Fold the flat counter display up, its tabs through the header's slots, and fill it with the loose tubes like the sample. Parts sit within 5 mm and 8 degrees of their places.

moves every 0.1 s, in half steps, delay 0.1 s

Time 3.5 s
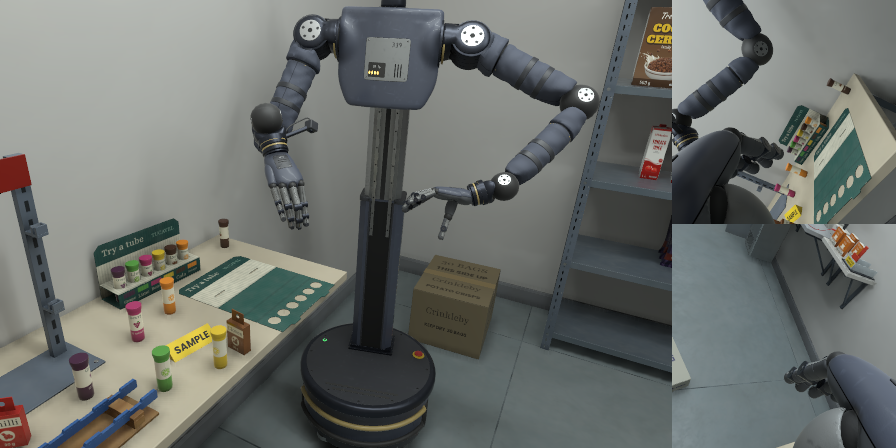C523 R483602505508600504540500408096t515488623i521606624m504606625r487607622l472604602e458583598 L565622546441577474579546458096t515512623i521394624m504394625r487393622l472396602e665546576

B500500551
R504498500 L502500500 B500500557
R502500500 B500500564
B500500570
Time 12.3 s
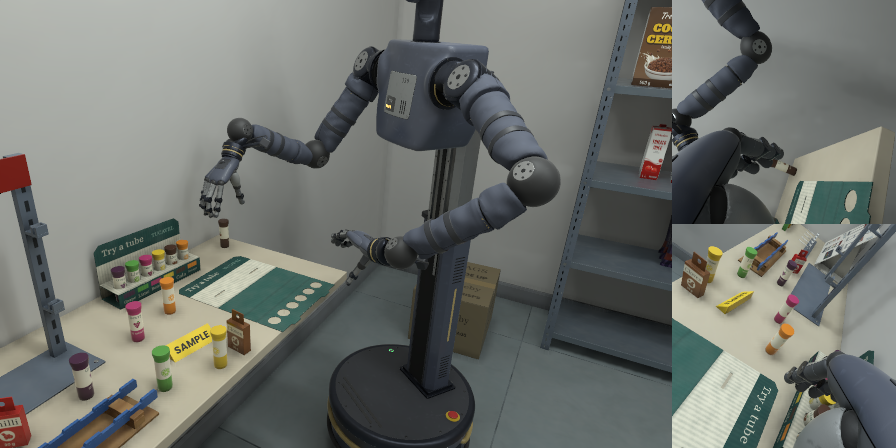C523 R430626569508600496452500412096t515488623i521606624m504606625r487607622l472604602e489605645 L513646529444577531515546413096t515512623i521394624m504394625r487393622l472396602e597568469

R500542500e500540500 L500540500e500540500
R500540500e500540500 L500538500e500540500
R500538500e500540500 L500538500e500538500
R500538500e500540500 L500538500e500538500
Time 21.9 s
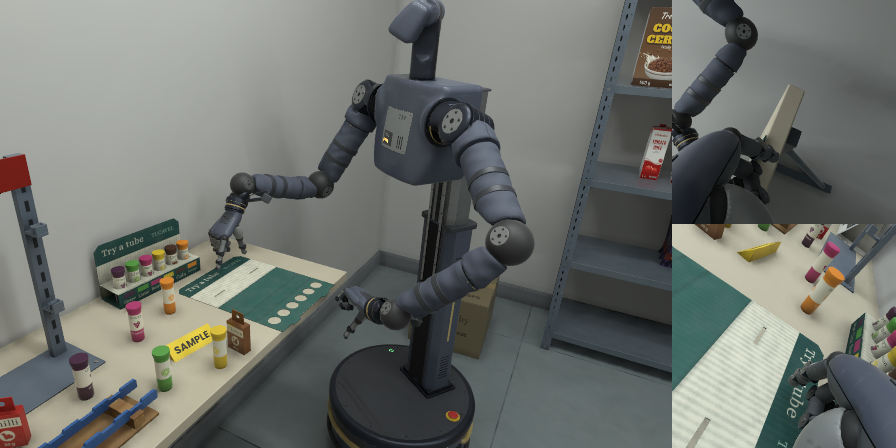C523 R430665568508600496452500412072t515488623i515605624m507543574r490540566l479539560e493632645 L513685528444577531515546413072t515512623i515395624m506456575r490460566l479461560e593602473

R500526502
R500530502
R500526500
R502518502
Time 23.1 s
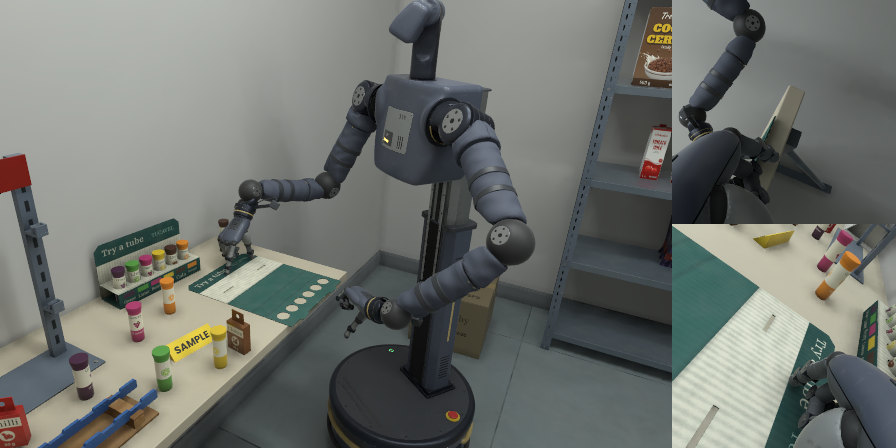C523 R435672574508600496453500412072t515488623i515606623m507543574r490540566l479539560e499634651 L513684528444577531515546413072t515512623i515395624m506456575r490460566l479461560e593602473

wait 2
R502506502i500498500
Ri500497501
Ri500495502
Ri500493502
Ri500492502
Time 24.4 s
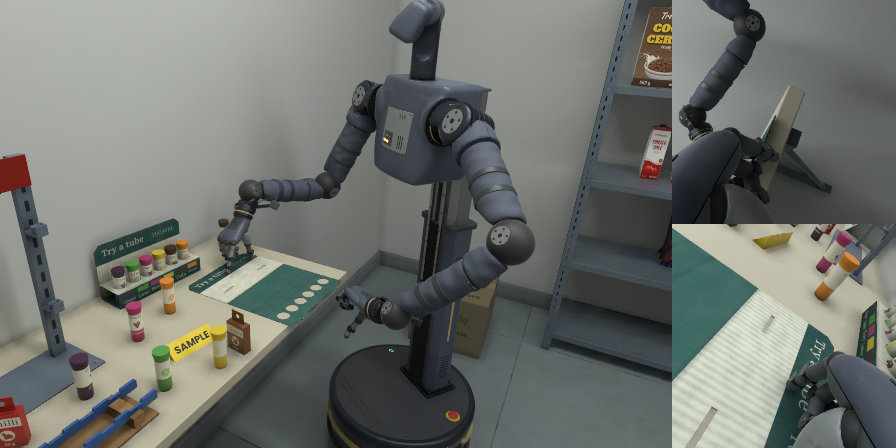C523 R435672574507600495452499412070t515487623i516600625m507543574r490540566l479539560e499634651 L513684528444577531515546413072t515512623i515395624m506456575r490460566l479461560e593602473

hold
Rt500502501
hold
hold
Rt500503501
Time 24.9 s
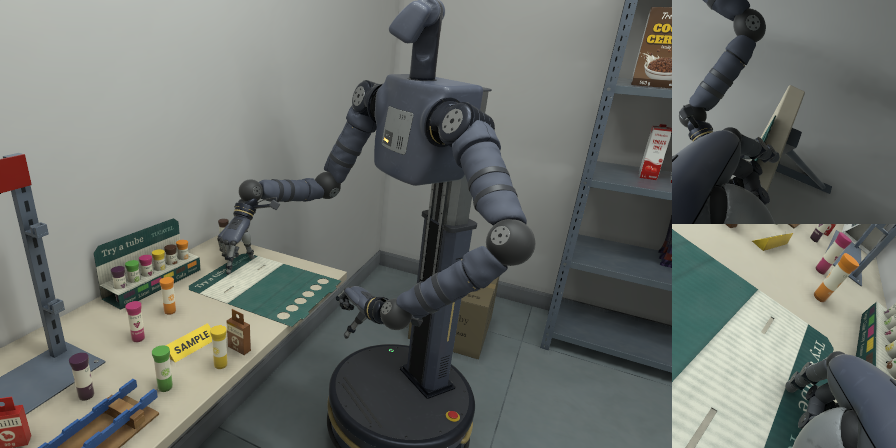C523 R435672574507600495453499412068t515488623i515598626m507543574r490540566l479539560e499634651 L513684528444577531515546413072t515512623i515395624m506456575r490460566l479461560e593602473

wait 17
L494500504
L486498507
R500510504 L479492511
L477482511
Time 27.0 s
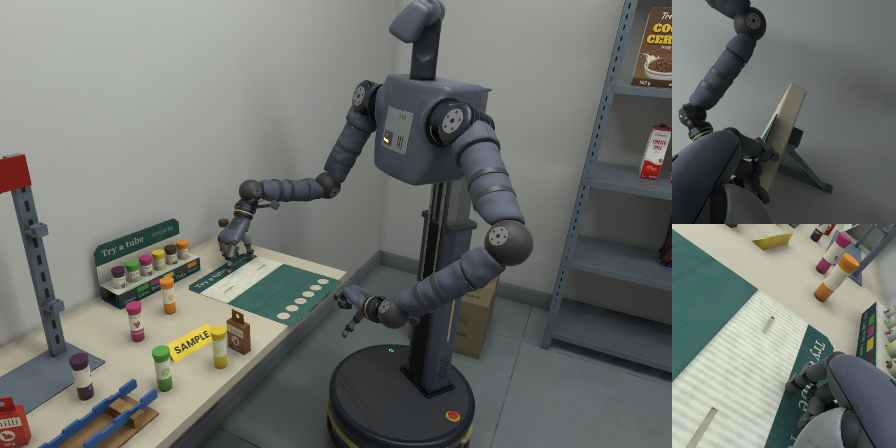C523 R435672574507600495453499412068t515488623i515598626m507543574r490540566l479539560e499634651 L512684529444577531515546413072t515512623i515395624m506456575r490460566l479461560e592602473

R500510504500500496500 L484466507
R500510504498500494500 L490452503498498498500
R498510504499500490500 L490446505498498496500
R498510504497500486500 L490444505498500496500
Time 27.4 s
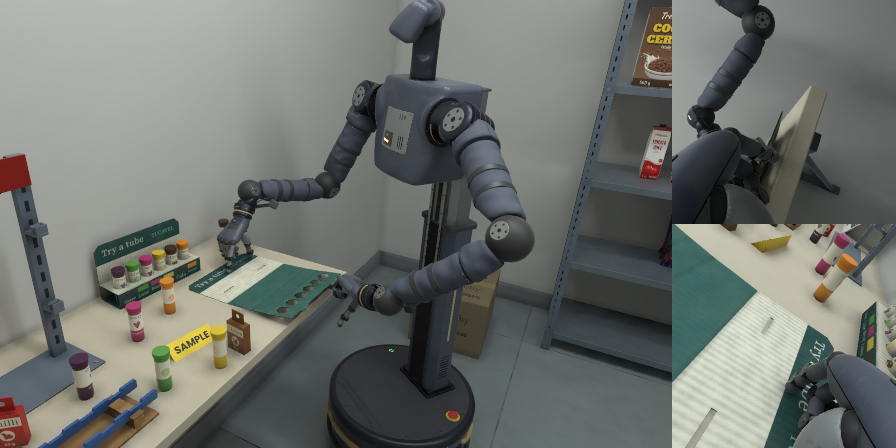C523 R435672574510599493453498412068t515487623i515598626m507543574r490540566l479539560e499634652 L508676531444578529516545412072t515512623i515395624m506456575r490460566l479461560e592599471

R498512504495500484500 L486442507i500499500
R500512504495500484500 L481442509498500496500
R500512504495500484500 L473434512498500494500
R500512504495500484500t499502501 L463424518498500494500
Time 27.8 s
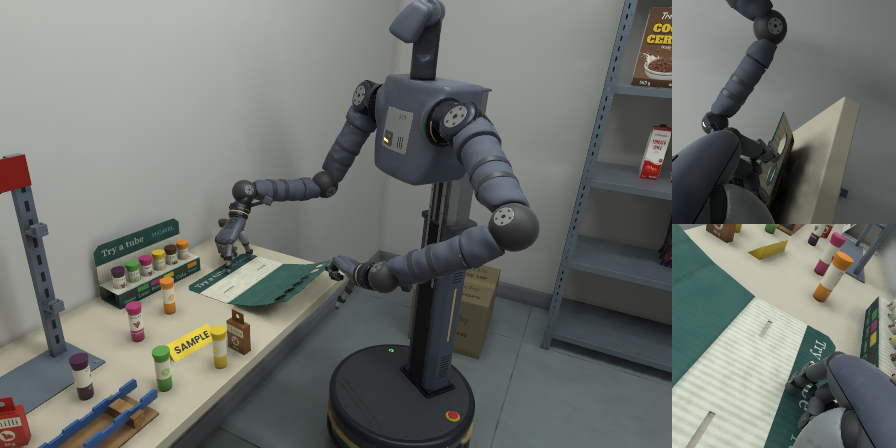C523 R435672574520597487452498412068t515488623i515598626m507543574r490540566l479539560e497633651 L505663533447580528518543411072t515512623i516395624m506456575r490460566l479461560e591591467

R500512504497500484500 L455418523496500492500
R500512504497500486500 L446418529496500492500i499498499
R502512502497498488500 L438424533497500490500
R502512502 L432432536495500490500
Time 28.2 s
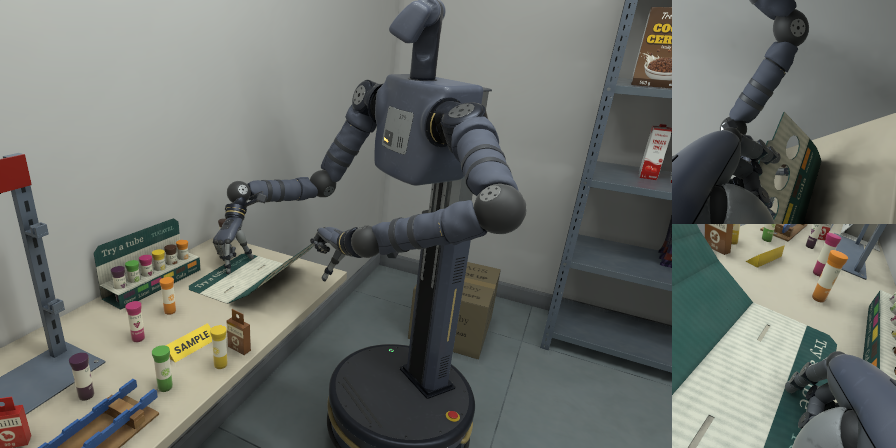C523 R435672574528594482452498412067t515488623i516597626m507543574r490540566l479539560e495632650 L495646538451583526520540410071t515512623i515396624m506456575r490460566l479461560e581580463

L424440538495500490500i500496498
L418448541495500490500
L413460543495500490500i500495498
L413470545495500490500i499494498
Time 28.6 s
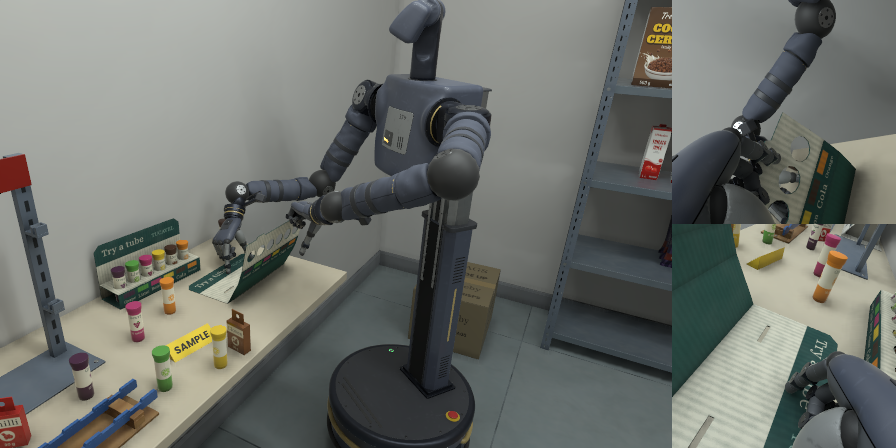C523 R434672574530594481452498412067t515488623i515597626m507543574r490540566l479539560e495632649 L479633547458588523522534409071t515512623i516397625m506456575r490460566l479461560e557564465

L413482545495498490500
L417492543496498492500i499495498
L440498533496500494500
Rt499502500 L471500514498500498500
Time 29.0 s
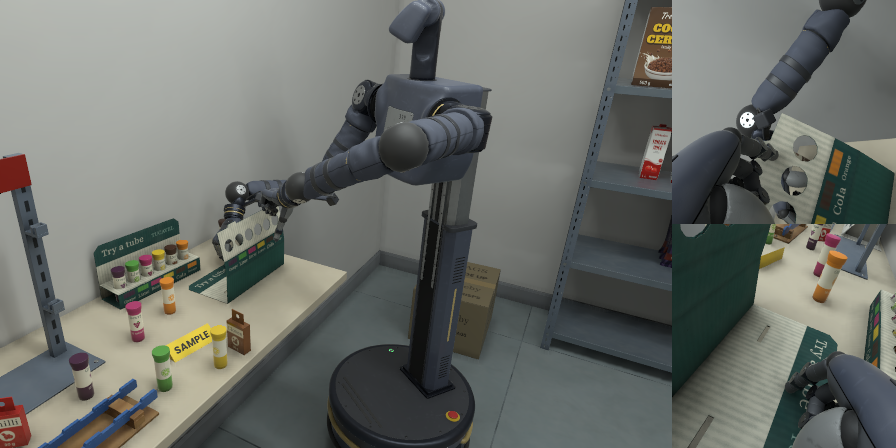C523 R434672574530594481452498412067t516488623i516597626m507543574r490540566l479539560e495632649 L461630557465592519525529408073t515512623i515392623m506456575r490460566l478461560e535555476

R504512502504500496500 L515500491502500502500i499500500
Rt498501499 L552502469504500506500i500501500
Rt497499499 L579508454505500510500
Rt497497498 L591518449507500512500i500501501
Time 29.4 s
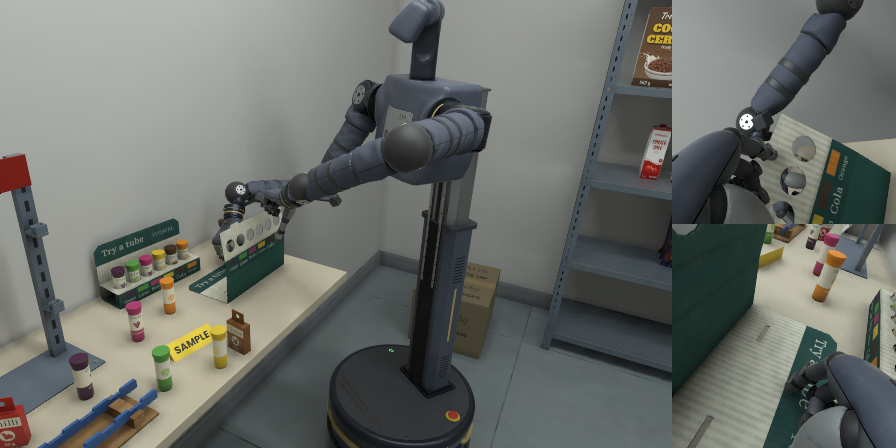C523 R434672574530593481452498412067t515488622i516597626m507543574r490540566l479539560e494632649 L467630553463591520524530408073t515512623i515392623m506456575r490460566l479461560e536555475

Rt498495498i499494501 L593532451507500512500i500501501
R506510502 L587542453505500512500
R506508500t501499501 L576548458505500510500i500502501
R506504500504498498500t502502502 L564548466506500508500
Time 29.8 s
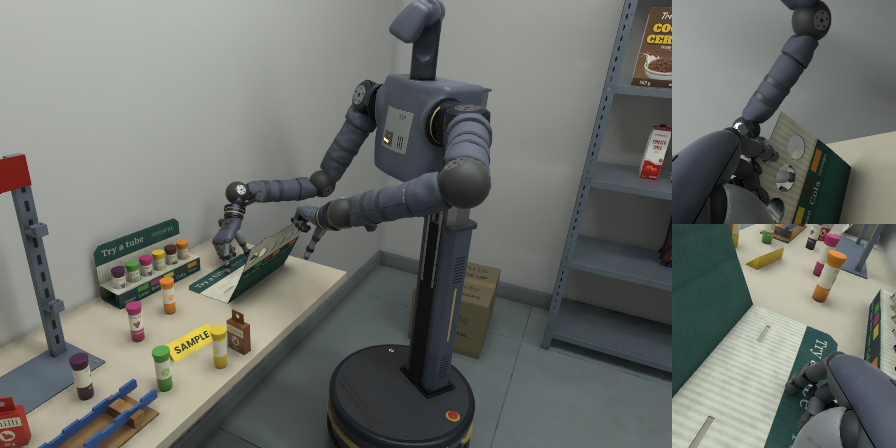C523 R435672574530593481452498412071t513484620i515597626m507543574r490540566l479539560e495632649 L487637543454585524521537410072t515512623i515394623m506456575r490460566l479461560e562568463

Rt502503502 L537532480
hold
hold
Ri500497501
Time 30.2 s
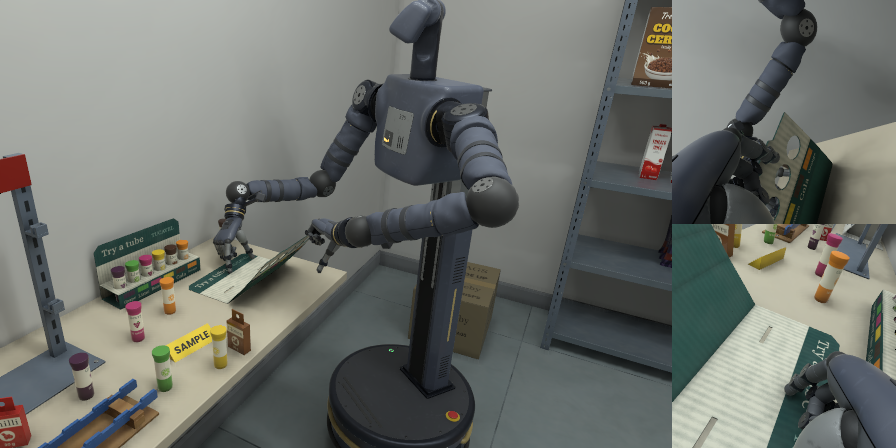C523 R435672574530594482453498412067t515487623i515595626m507543574r490540566l479539560e495632649 L493643539451583526520540410072t515512623i515395624m506456575r490460566l479461560e576576462

Rt500501500
Ri500498500
R504504500i500499500 L500502498
R521492491504500500500 L506508496502500502500
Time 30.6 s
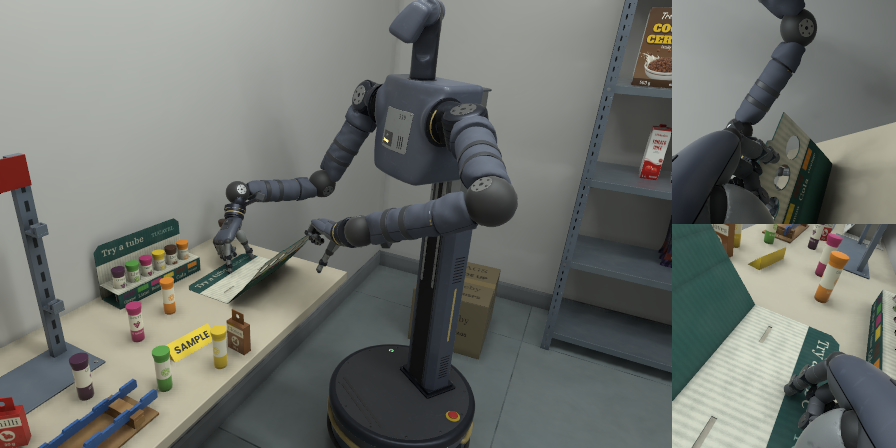C523 R435672574530594482453498412066t515488623i516595626m507543574r490540566l479539560e495632649 L493643539452584526520539410072t515512623i515395624m506456575r490460566l479461560e576576463

R543476478i499500500 L512514493
R566464464i500507498e536518494 L515514491
R583466457i500510497 L512512493502500502500
R587478453i500509498e538516498 L512512495
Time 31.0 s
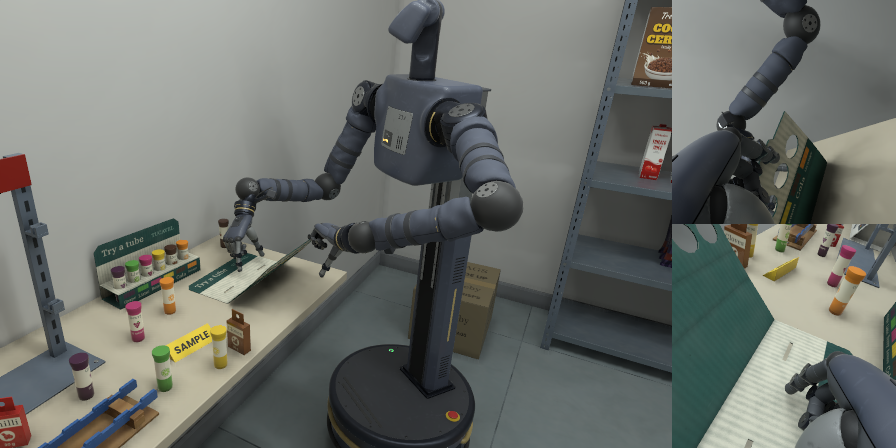C523 R446666568530594483453500412068t515488623i515598625m507543574r490540566l479539560e499635649 L495645538451583527519541411072t515512623i515395624m506456575r490460566l479461560e579579463

R583488455500500500500i500506499e526508507 L512516495500500502500
R568502464e526508503 L519530491500500504500
R552512473e526508497 L527546486502500504500
R535514480e516506499 L535564482504500504500
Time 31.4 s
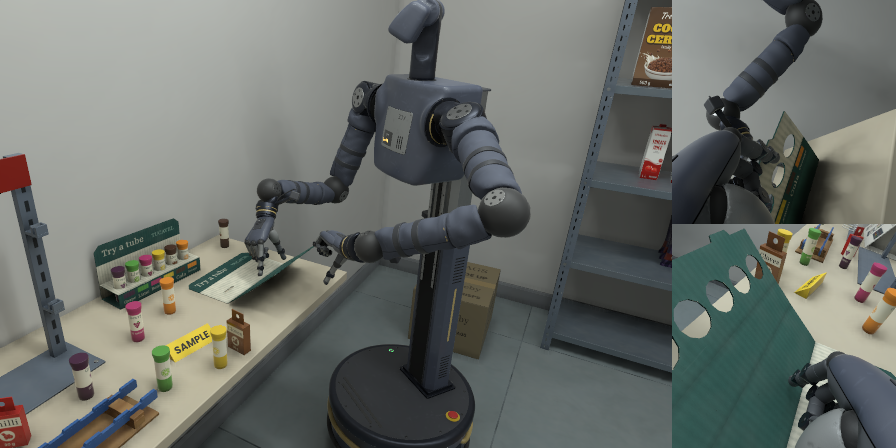C523 R463665559530594484452500412071t515488623i515605624m507543574r490540566l479539560e507637649 L499651536449581528518542411072t515512623i515395624m506456575r490460566l479461560e584582464

R521516489e504502506 L539578478504500506500
R510518497e497498512 L535588482502500506500
R506520498e495498510 L525588487502500504500
R506522496e500500506 L516580493502500504500
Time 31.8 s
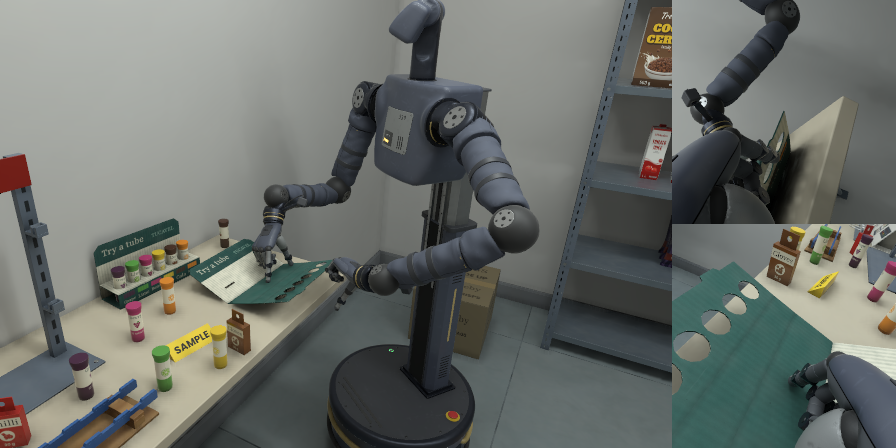C523 R467668557530594484453500412071t515488623i515605624m507543574r490540566l479539560e508638650 L507668532446579530516544412072t515512623i515395624m506456575r490460566l479461560e591592468

R508524496 L510566495502500504500
R506520496 L504526498500500500500
R504514498 L496482502i500498499
L484446507496500496500
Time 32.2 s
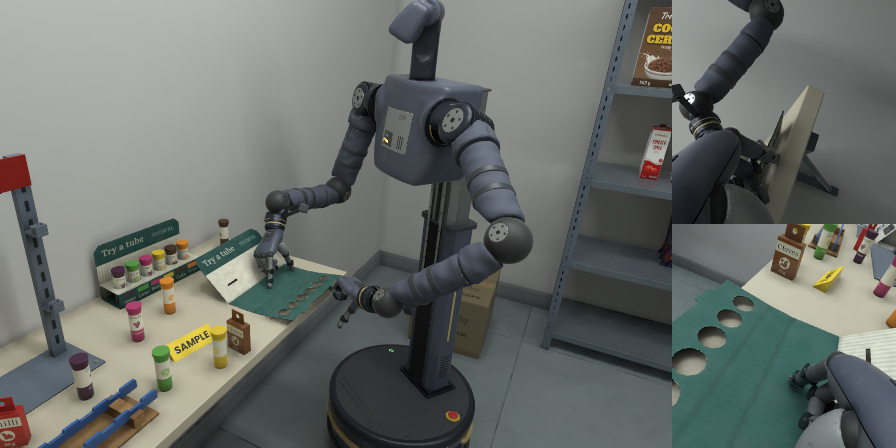C523 R468672556530594483453500412073t514486622i515605624m507543574r490540566l479539560e509638651 L508678531445577530516546412071t515512623i515396624m506456575r490460566l479461560e592600472

Rt501502501 L475426515494500492500
L463420520495500490500i500495498
L452424525495500488500
Rt501503500i500502499 L440432531495500486500i499493497
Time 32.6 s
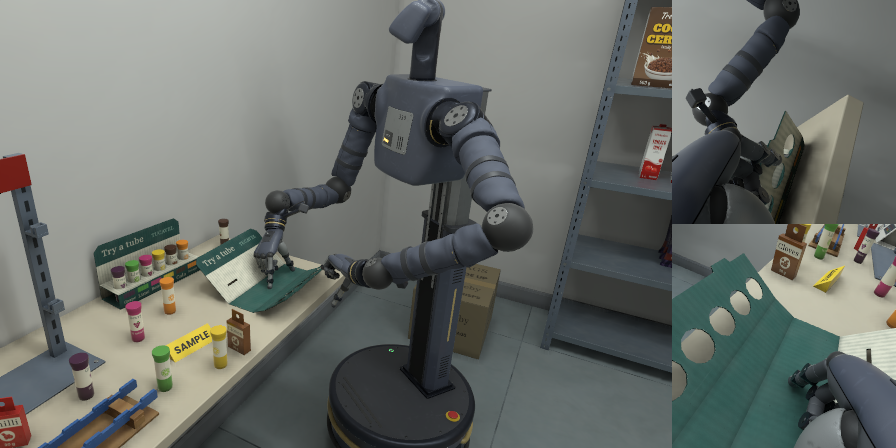C523 R468672556530594484453500412073t515486623i515605624m507543574r490540566l479539560e508638651 L502663534449582527518541411070t515512623i516399625m506456575r490460566l479461560e588591467

L434440536493500486500i499492497
Rt501503501 L432454536493498486500i499491497
Rt502504501 L434468532493498486500i499491497
Rt501505502i500503499 L455482521495500490500
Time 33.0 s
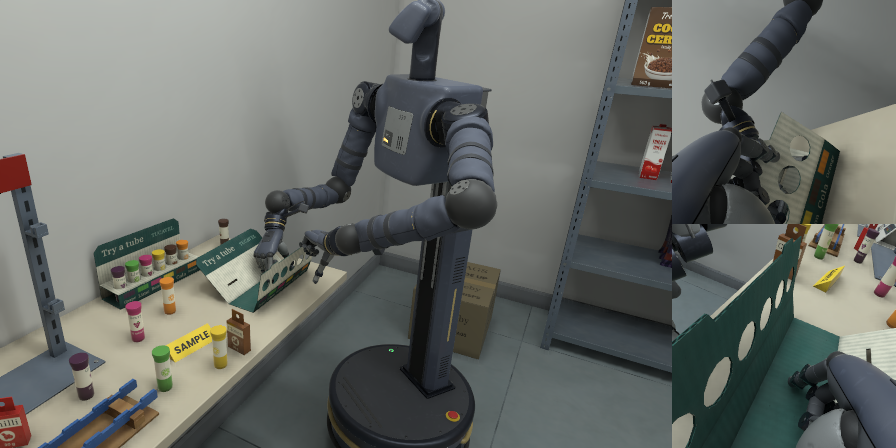C523 R468672556530594484453500412072t516486622i515604624m507543574r490540566l479539560e508638651 L489651542459588522523534409073t515512623i516393623m506456575r490460566l479461560e567578464

Rt500506501
Rt500507502i500503499 L519508489504500504500i498498499
L550518473507500510500i499499499
Rt499506501i499501499 L566534464509498515500i499500500
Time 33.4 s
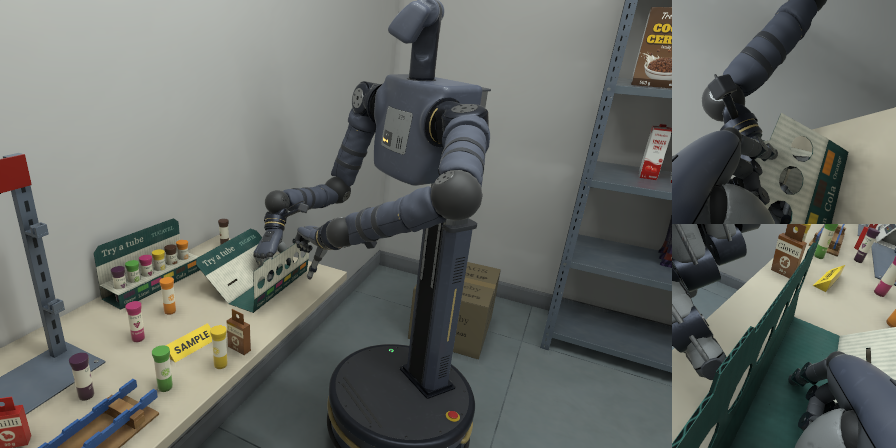C523 R468672556530594484453500412073t516487622i516607623m507543574r490540566l479539560e508638651 L488651542460589522522533408074t515512623i515391622m506456575r490460566l479461560e560575465

Rt499505501 L570548460509498517500i500501500
L558550467507500514500i500502501
L537540476503500510500i500502501
L519522489i500502501
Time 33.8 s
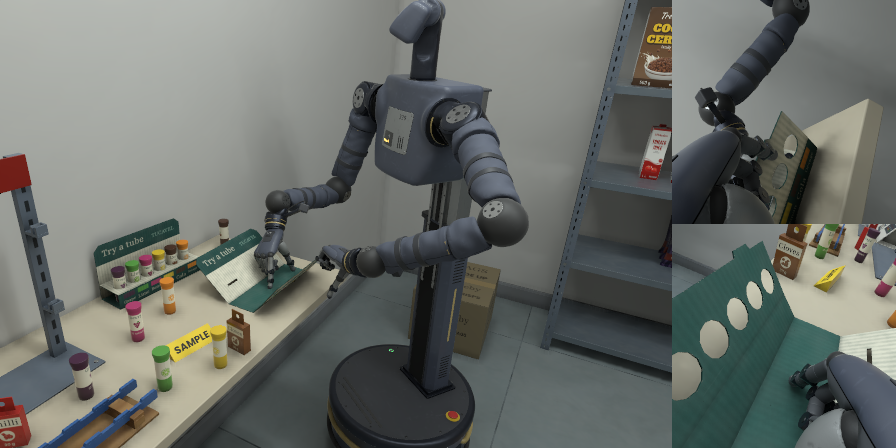C523 R468672556530594484453500412071t516488622i515605624m507543574r490540566l479539560e508638651 L501660535450582527519541411073t515512623i515392623m506456575r490460566l479461560e584588466

Li501502501
Rt498505501i500502499
hold
hold
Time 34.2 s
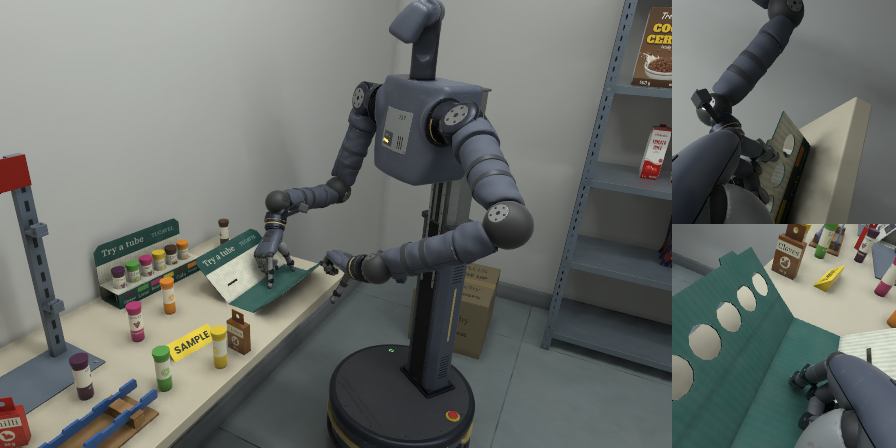C523 R468672556530594484453500412071t516488623i515605624m507543574r490540566l479539560e508638650 L503662534449582527519541411072t515512623i515394624m506456575r490460566l479461560e588590466

hold
L498502500
Rt497504500 L496502502
hold
Rt497505501
Rt497504501
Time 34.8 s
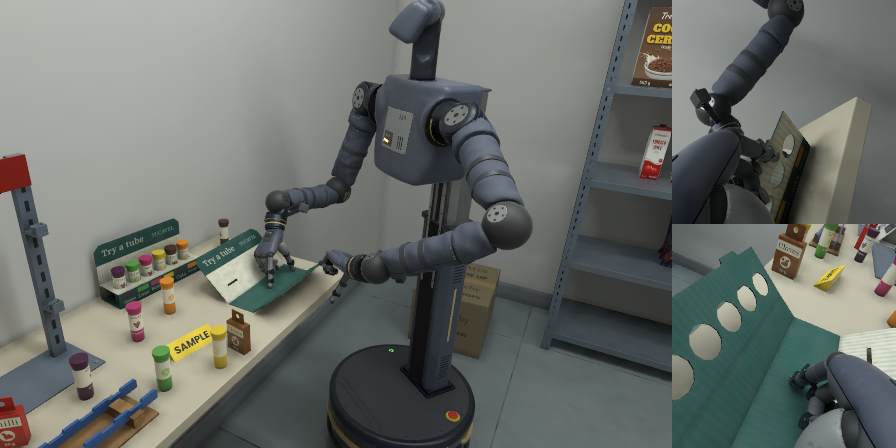C523 R468672556530594484453500412071t516488622i515605624m507543574r490540566l479539560e508638650 L503662534449582527519541411072t515512623i516394624m506456575r490460566l479461560e587590466

hold
Rt497505501
Ri501503498
Ri501504498
Rt496505501
Ri500505498
hold
Ri500505497
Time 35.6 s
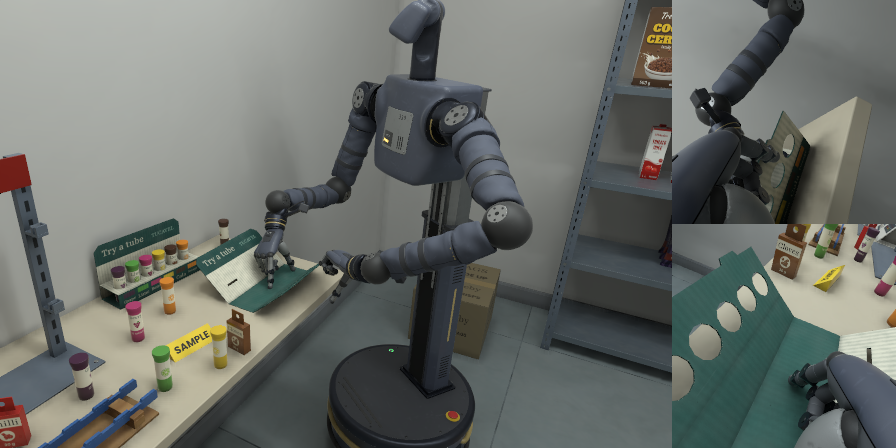C523 R468672556530594484452501412071t516488622i516606624m507543574r490540566l479539560e509638650 L503662534449582527519541411072t515512623i516394624m506456575r490460566l479461560e587590466

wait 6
Rt496504500i499505497
Ri499505497
hold
Rt495504500
hold
Rt496504501
hold
Rt496504501i500504498
hold
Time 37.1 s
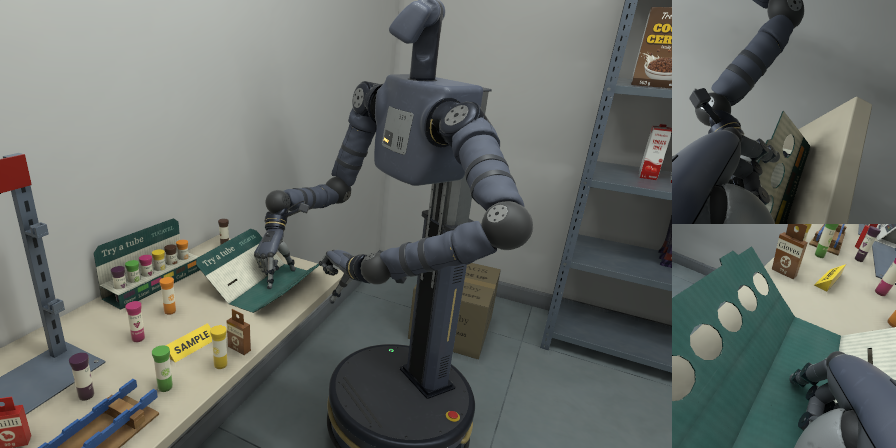C523 R468672556531594484453501412072t515488622i515608623m507543574r490540566l479539560e508638650 L503662534449582527519541411072t515512623i516394624m506456575r490460566l479461560e587590466

hold
hold
Rt496505501
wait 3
Rt496504500
hold
hold
Ri501504498
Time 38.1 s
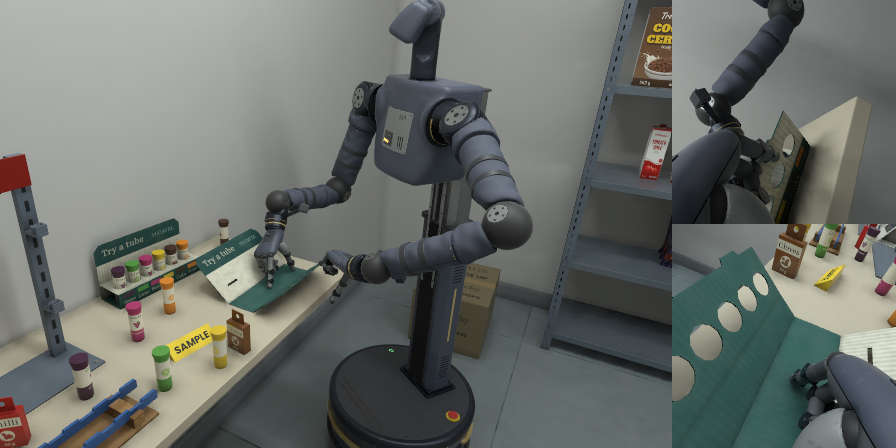C523 R469672556531594484452501412072t515489622i515608623m507543574r490540566l479539560e509638650 L503662534449582527519541411072t515512623i516395624m506456575r490460566l479461560e587590466

Rt495504501
hold
hold
Rt495505500
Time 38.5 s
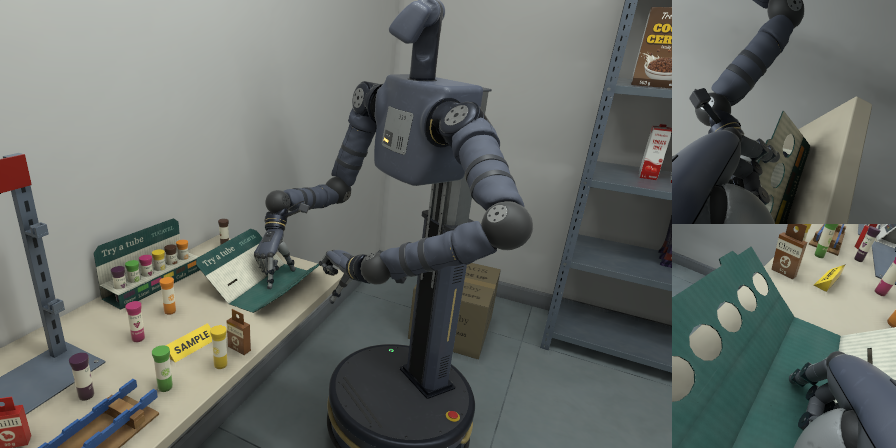C523 R468672556531594484452501412072t515488623i516607623m507543574r490540566l479539560e508638650 L503662534449582527519541411072t515512623i516394624m506456575r490460566l479461560e587590466

hold
hold
Rt493505501
Rt494505501i499504498
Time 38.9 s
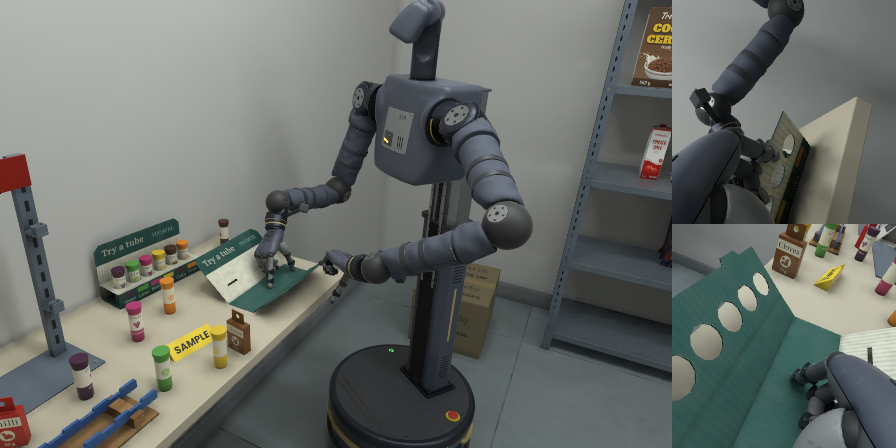C523 R469672556531594484452501412072t515489622i516608623m507543574r490540566l479539560e509638650 L503662534449582527519541411072t515512623i516395624m506456575r490460566l479461560e587590466

Rt495505501
Rt496506501
Ri500503498
Rt497505500i500503498
R502502500498500504500 L506510496502500502500
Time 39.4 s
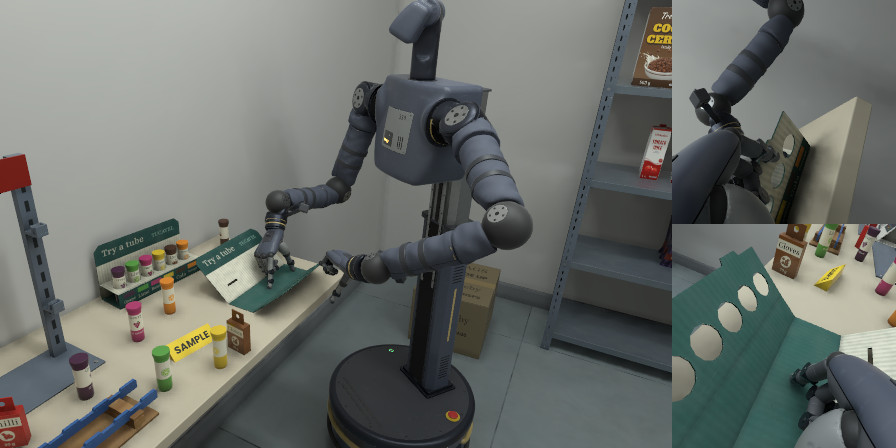C523 R469672556531594484452501412072t515489623i515608623m507543574r490540566l479539560e509638650 L503662534449582527519541411072t515512623i516395624m506456575r490460566l479461560e587590466

R506490498500500506500t497504500 L515524491
R521480489500500506500i500502499 L523546487504500504500
R535472480502498508500t501498501i500499500e506502496 L529562484504500506500
R541478478t503496501e498498502 L527570488504500506500
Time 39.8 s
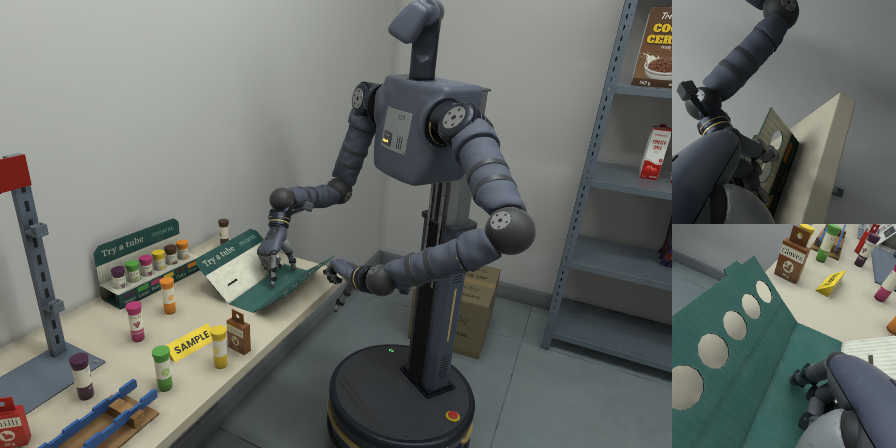C523 R472669555527595485453500412067t512492622i515606623m507543574r490540566l479539560e510638650 L506669532447580529518544412072t515512623i516394624m506456575r490460566l478461560e590593468

R541492478502500506500t503496500 L517570491502500506500
R529510484i500503499 L508552496502500504500
R517522491 L502528500
R506526498i500503499 L500504500
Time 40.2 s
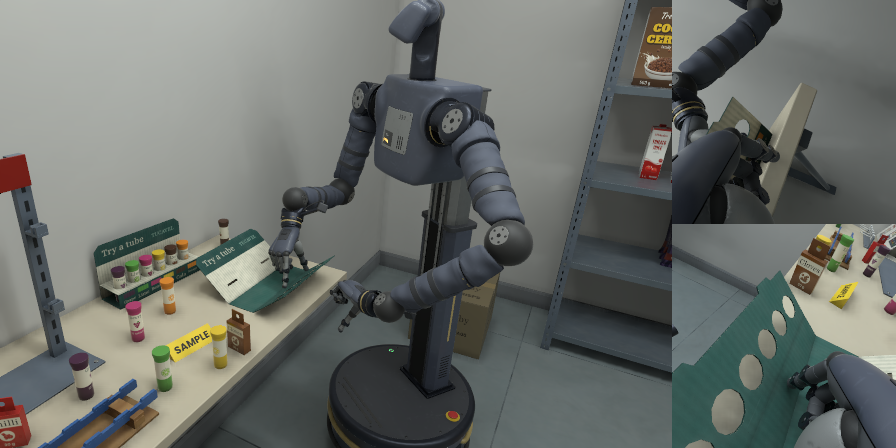C523 R479669551524596487453499412070t515488623i515603625m507543574r490540566l479539560e512639649 L509682531444577531516546413072t515512623i516394624m506456575r490460566l479461560e592602473

R502524500i500502499 L498488500
R500516500 L494468504498500496500
R500510500 L486446507496500494500
R502510502i500503499 L475436513494500492500
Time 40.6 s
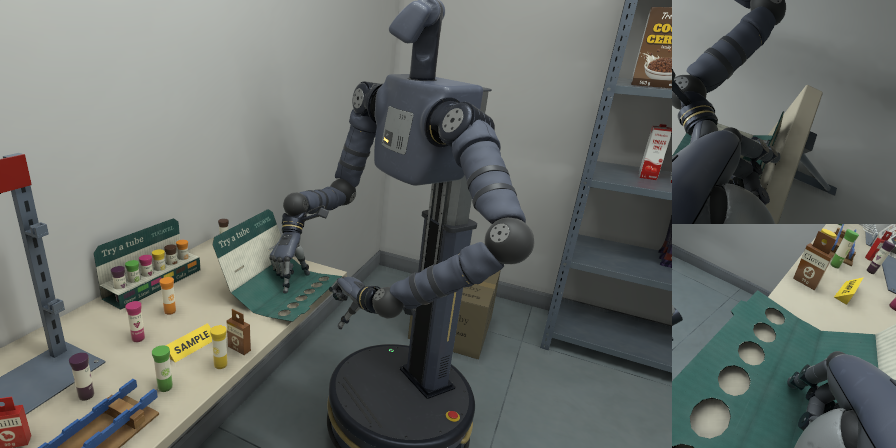C523 R479672550524596486453499412072t516486622i515603625m507543574r490540566l479539560e513639649 L509677531446578530516545412072t515512623i516395624m506456575r490460566l479461560e592601472

Rt499503501i500504499 L467438518495500488500i499499499
L457444524493500486500i498498499
Ri500503499 L446450527491500481500e417446475
Rt499503501 L444462529491500481500i498495498e399442482
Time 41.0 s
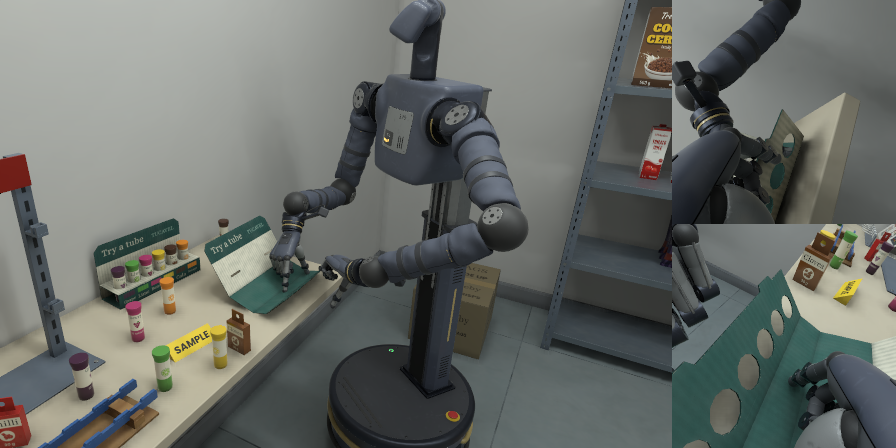C523 R479671550524596486453499412073t515486622i515605624m507543574r490540566l479539560e512639649 L502665535453585525520538410071t515512623i516397625m506456575r490460566l479461560e585591467

Rt500504501 L444474527491498481500e396446494
Ri501503499 L459486518493498488500i498495498e426460500
Li498495498e468480500
Ri500502499 L508504492504500504500i498495498
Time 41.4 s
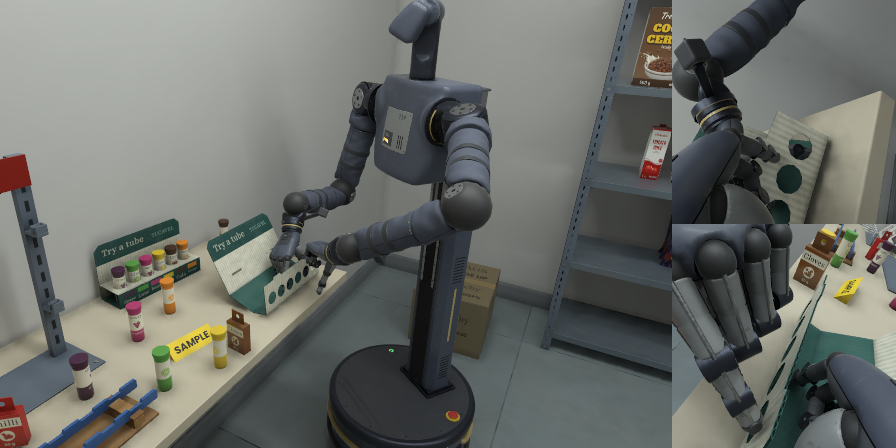C523 R479672550524596487453499412073t516487622i516606624m507543574r490540566l479539560e512639649 L493660540462590520524530408072t515512623i515395624m506456575r490460566l479461560e566580465

R502510500t499504501 L531510482507500510500
R502502500t499505501 L543510476507500512500
R500492502 L539504480507500512500i499499499
R492482506 L523494487
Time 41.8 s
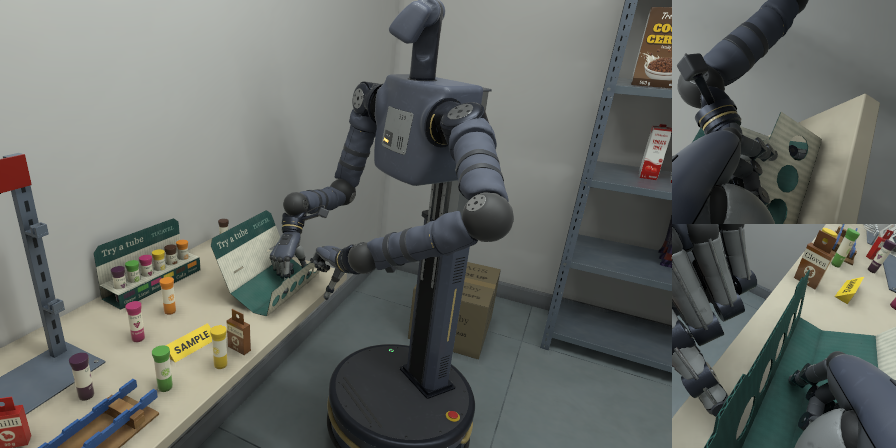C523 R479672550524596487453500412071t515488623i515606624m507543574r490540566l479539560e512639649 L499661536456586524521536409073t515512623i514392623m506456575r490460566l478461560e576585465

R481478511 L506484496500500500500i500501500
R461484520t500499500i500501499 L498484502498500498500i501502501
R442496531500500498500t500497500
R440504533 Li501502501
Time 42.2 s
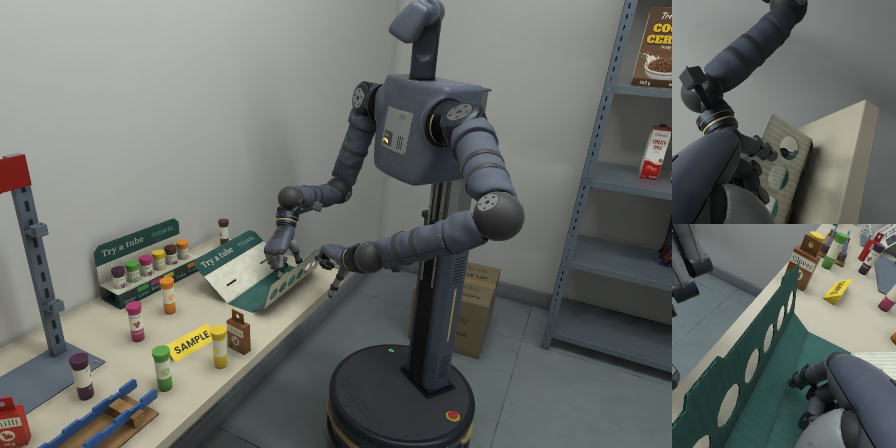C523 R473668554524596487453500412068t515490623i515603625m507543574r490540566l479539560e509638651 L501659535455586524521537409073t515512623i514393623m506456575r490460566l479461560e581584464

R450506525500500500500i500503499 L498500500
R471504514500500502500
R490500505
L502500500
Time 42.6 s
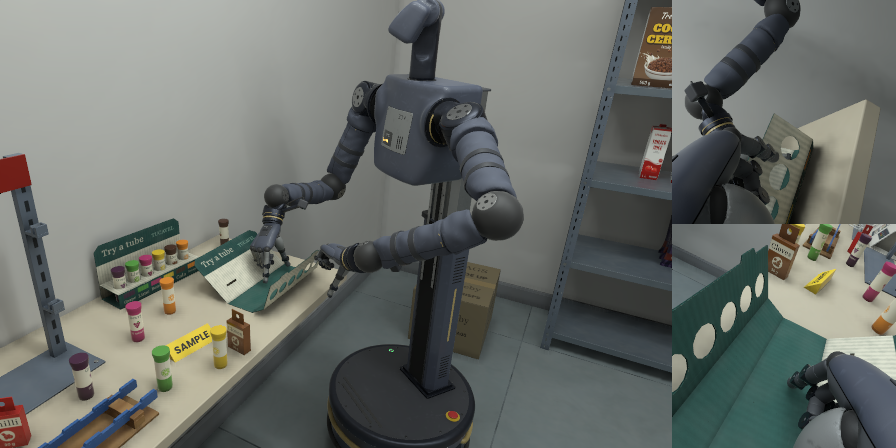C523 R464669558524596487453500412070t515488623i515603625m507543574r490540566l479539560e504636654 L501659535455586524521537409072t515512623i515394623m506456575r490460566l479461560e581584464

hold
hold
hold
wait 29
R490506505 L496496504t500496501i500510502
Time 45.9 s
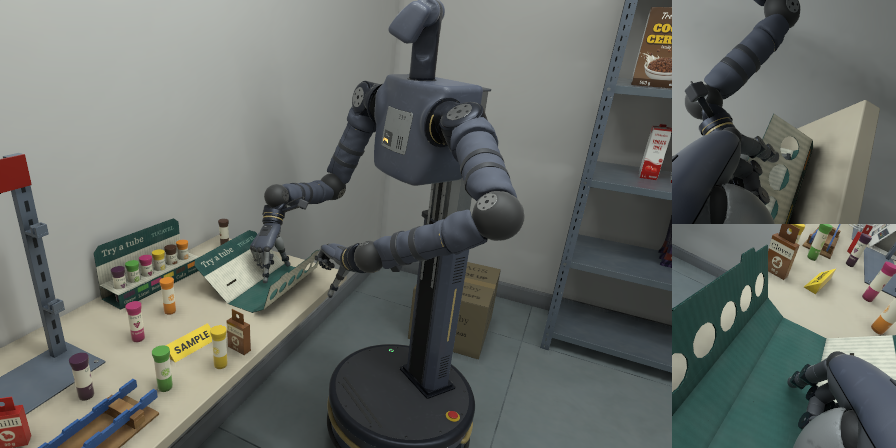C523 R465669558524596487453500412070t515488623i515604624m507543574r490540566l479539560e504636654 L501659535455586524521537409072t515512623i515394623m506456575r490460566l479461560e581584464

R479512511 L489492509500500498500t500488501i500511502
R475516513500502500500 L483486515498500498500t500492501i500509501
R479518511 L477484521498500498500t500494500i500504500
R490514505 L471480524498500496500t500498500i500503500
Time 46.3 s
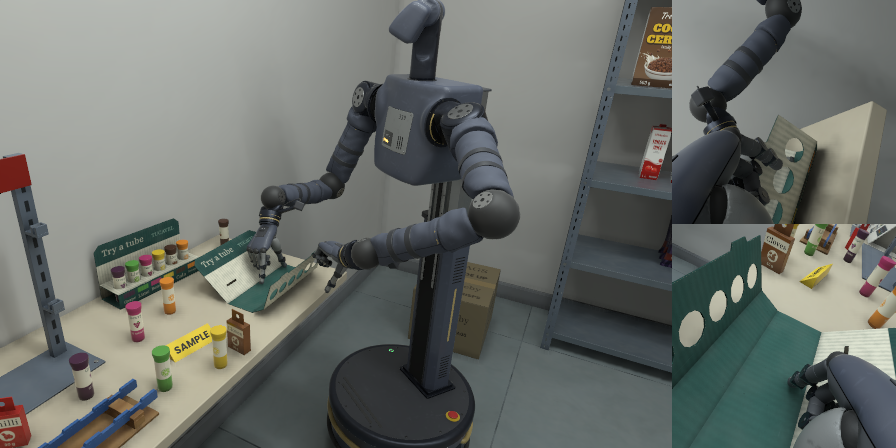C523 R461671560524596487452500412070t515488623i515604624m507543574r490540566l479539560e503635655 L499657537456586524522536409057t515503624i515405625m506456575r490460566l479461560e578583464

R496508502 L467480524496500492500t500491501i500509501m500500498r500499499l500499498
R498508502i499502499 L456482528497498488500t500498500i500499500m500501500r500499500l500500499
R498508502500500498500t498500500i499503499 L446484531497492486500i500497500
R498508502498500496500 L444492535497486484500i500494499m500500501r500500501l501500501
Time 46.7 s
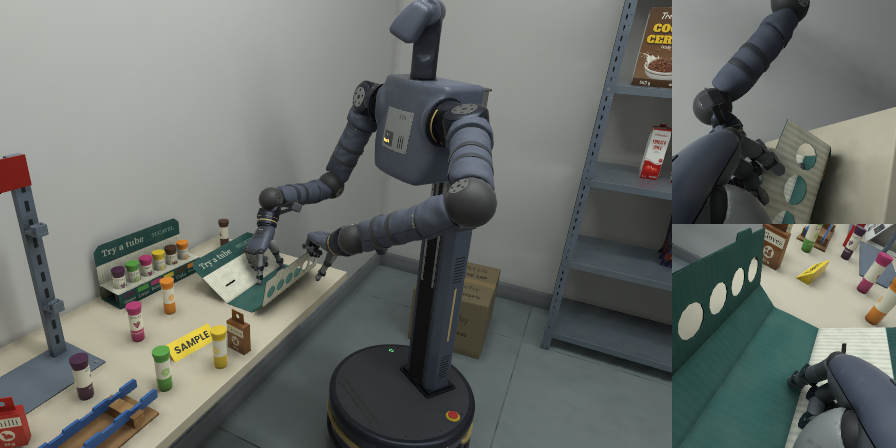C523 R460672561524596486452499412071t516487623i516604625m507543574r490540566l479539560e502635655 L492653543461589522524533409048t515497625i515412626m506456573r490459565l478461559e564577464

R498508504496500494500 L446502535499482484500
R498508504496500494500t497501500i498503499 L450514533501478484500i500497500
R498506502496500494500 L454524531501478484500
R498502502498500496500t496501500 L467526524499482488500
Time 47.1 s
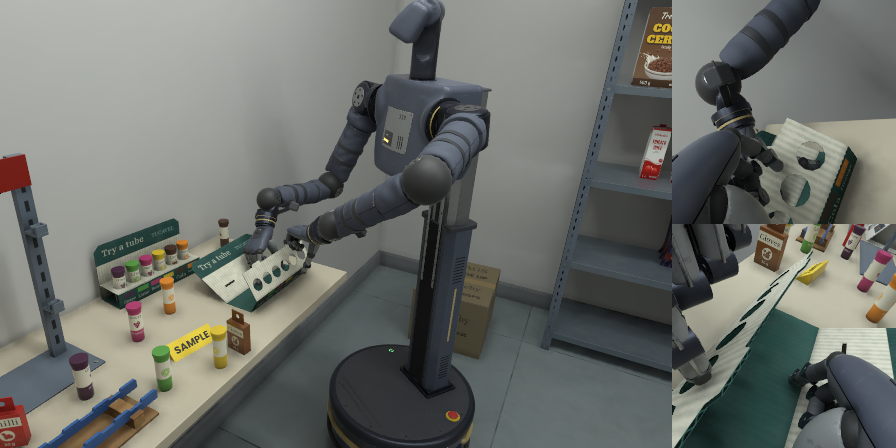C523 R460672561528595484452499412072t517487623i515606624m507543574r490540566l479539560e502635655 L480653550469594517540529413053t515499624i515406625m506456574r490459566l479461560e544569471

R496494504500500500500t496501500 L481520515498488492500
R490470507502500506500t496501500 L492514508500492496500i500501500
R481444509505500510500t498501500i500501500 L498510504500496498500
R471436508505500510500t501500500i501500500 L498514502500496498500i500502500
